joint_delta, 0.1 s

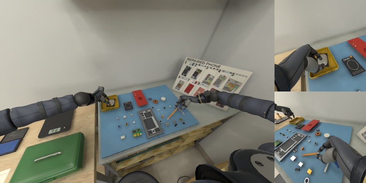R joints 60 85 -88 87 153 -49 -38, 442 -390 938, -22 65 -73, 95 30 -3, 0, tips 16 37 124, 16 56 127, 7 45 64, -10 42 57, -22 42 52. L joints 83 40 -101 99 46 -41 95, 608 76 958, 3 -47 -88, -100 -7 0, 6, tips 15 -32 125, 16 -62 126, 7 -44 74, -10 -40 66, -21 -39 59. Torso joints 742. Base. Camera 131 -20 1459, 71 -18 -68, -24 -97 0

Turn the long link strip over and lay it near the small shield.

R494496498502474528493500t501509497i502490497m500500500r500499500l500500500 L500500500500500500500499t500500500i500501499m500500500r500500500l500500500 B500500500
